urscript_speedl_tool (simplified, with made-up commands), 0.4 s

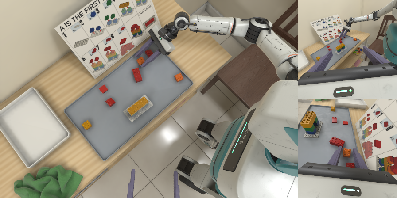R -35 995 423, -66 64 -39, -50 0 86, 46. L 20 786 -73, 6 41 91, 100 -2 -5, 128. Camera 1029, 0 97 23, 100 0 0

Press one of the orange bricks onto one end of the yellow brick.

right: speedl(in_tool([-0.008, 0.000, 0.005, 0.00, 0.00, 0.00]), a=5)
right: rq_move(242)
left: speedl(in_tool([0.000, 0.000, 0.000, 0.00, 0.00, 0.00]), a=5)
left: rq_move(0)
